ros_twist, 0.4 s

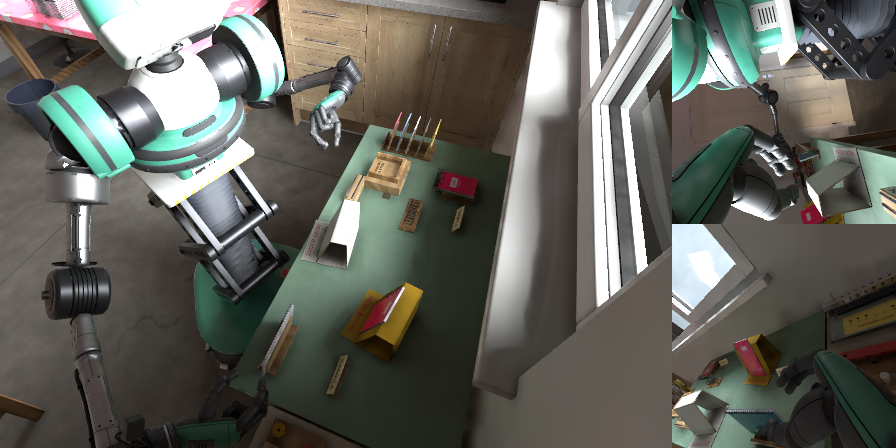R 556 -273 127, -38 87 -31, 93 36 -13, 39, tips 15 19 124, 23 73 125, 6 72 125, -10 40 66, -22 38 60. L 248 270 179, 73 -44 -52, 42 89 -16, 18, tips 15 -30 124, 24 -63 126, 6 -64 125, -10 -40 66, -21 -39 59. Base. Camera 821 -292 843, -44 44 -79, 73 68 -2

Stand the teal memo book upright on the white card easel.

right_twist: {linear: {x: 0.000, y: -0.001, z: -0.070}, angular: {x: 0.04, y: 0.04, z: 0.00}}
right_gripper: {position: 0.031}
right_thumb: {thumb_x: 0.000, thumb_y: 0.011, thumb_z: -0.002}
right_index: {index_x: 0.000, index_y: -0.007, index_z: 0.000}
right_middle: {middle_x: 0.000, middle_y: -0.007, middle_z: -0.001}
right_ring: {ring_x: 0.000, ring_y: 0.001, ring_z: -0.002}
right_little: {little_x: 0.003, little_y: 0.001, little_z: -0.003}
left_twist: {linear: {x: 0.000, y: 0.000, z: 0.000}, angular: {x: 0.00, y: 0.00, z: 0.00}}
left_gripper: {position: 0.018}
left_thumb: {thumb_x: 0.000, thumb_y: 0.000, thumb_z: 0.000}
left_index: {index_x: 0.000, index_y: 0.000, index_z: 0.000}
left_middle: {middle_x: 0.000, middle_y: 0.000, middle_z: 0.000}
left_ring: {ring_x: 0.000, ring_y: 0.000, ring_z: 0.000}
left_little: {little_x: 0.000, little_y: 0.000, little_z: 0.000}
cmd_vel: {linear: {x: 0.000, y: 0.000}, angular: {z: 0.000}}
